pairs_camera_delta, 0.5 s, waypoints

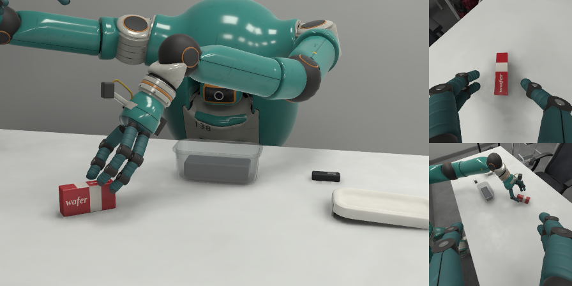R -344 -268 1138, 61 77 -19, -56 25 -79, 126, tips 0 -75 146, 12 74 147, -12 74 147. L -179 51 959, -52 84 -17, -46 -11 88, 71, tips 0 44 145, 12 -43 147, -12 -43 147. Camera 375, 2 -96 -28

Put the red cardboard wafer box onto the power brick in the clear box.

L: position x=-8 y=+11 z=-1 rotation rx=-0.1 ry=-0.1 rz=+0.0 grip=-15 thumb thumb_x=+0 thumb_y=-7 thumb_z=+0 index index_x=+0 index_y=+9 index_z=+0 middle middle_x=+0 middle_y=+9 middle_z=+0
